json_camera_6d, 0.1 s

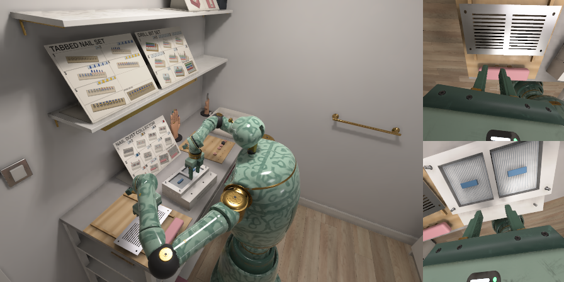R -94 179 1232, -7 84 54, 55 -42 72, 50. L -265 338 957, -7 84 54, 59 -40 70, 25. Base. Camera 971, 7 -83 -55
{"right": {"position": [-0.094, 0.179, 1.232], "rotation": [-0.831, -0.348, 0.434, 0.552, -0.422, 0.719], "gripper": 0.050}, "left": {"position": [-0.265, 0.338, 0.957], "rotation": [-0.806, -0.367, 0.465, 0.588, -0.399, 0.704], "gripper": 0.025}, "base": [0.000, 0.000, 0.000]}

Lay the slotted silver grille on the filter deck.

{"right": {"position": [-0.094, 0.178, 1.232], "rotation": [-0.831, -0.348, 0.434, 0.553, -0.423, 0.718], "gripper": 0.050}, "left": {"position": [-0.265, 0.337, 0.956], "rotation": [-0.806, -0.367, 0.465, 0.588, -0.399, 0.704], "gripper": 0.025}, "base": [-0.021, 0.031, 0.000]}
